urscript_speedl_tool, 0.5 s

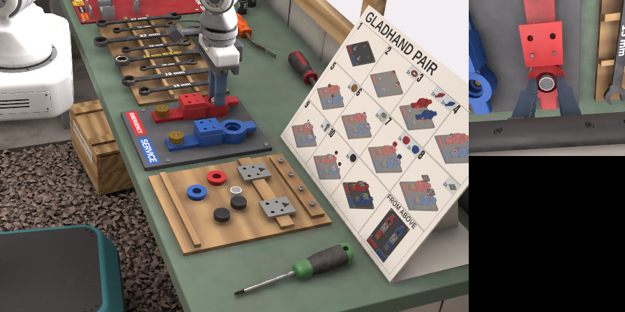R 5 726 1259, 1 100 0, -34 0 94, 25. Base. Camera 775, 3 57 82, 100 -5 0

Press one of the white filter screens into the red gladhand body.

speedl(in_tool([0.005, 0.000, -0.009, 0.00, 0.00, 0.00]), a=5)
rq_move(195)
set_base([0.000, 0.000, 0.000])
